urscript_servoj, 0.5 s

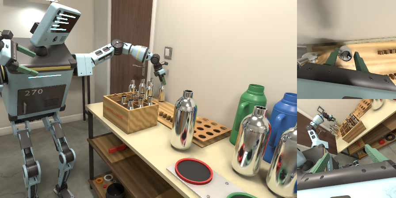R joints 149 58 -88 107 -27 62 -10, 437 -122 392, -6 88 -48, 84 -21 -50, 110. L joints 41 118 -43 68 118 -52 30, 327 847 174, 19 37 -91, 91 -41 2, 48. Torso joints 336. Base. Camera 1337 -351 542, -66 68 -32, 70 71 8
servoj([2.6002, 1.0107, -1.5378, 1.8703, -0.4782, 1.0780, -0.1701]) # right
rq_move(0) # right
servoj([0.7139, 2.0625, -0.7563, 1.1890, 2.0560, -0.9004, 0.5294]) # left
rq_move(144) # left
set_torso([0.336])
set_base([0.000, 0.000, 0.0000])

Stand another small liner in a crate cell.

servoj([0.7125, 2.0570, -0.7577, 1.1891, 2.0510, -0.8954, 0.5332]) # left
rq_move(209) # left
